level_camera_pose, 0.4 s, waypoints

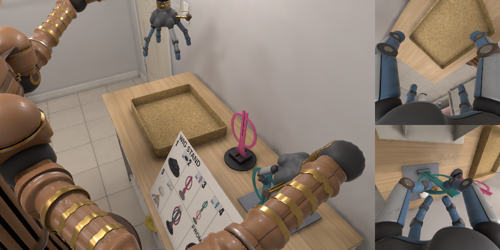R 234 652 502, -18 86 47, 37 -38 85, 44, tips 0 -32 179, 31 0 179, 0 32 179, -31 0 179. L -116 520 1206, 0 100 0, 46 0 -89, 195, tips 0 110 179, 110 0 179, 0 -110 179, -110 0 179. Base. Camera 1672, -3 63 77, 100 4 0
R558663376482586547537462585044t500500500i500500500m500500500r500500500 L471630551500600500546500411195t500500500i500500500m500500500r500500500 B500500500

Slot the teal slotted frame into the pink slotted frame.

R558663376482586547536462585028t500509500i491500500m500492500r509500500 B501500500
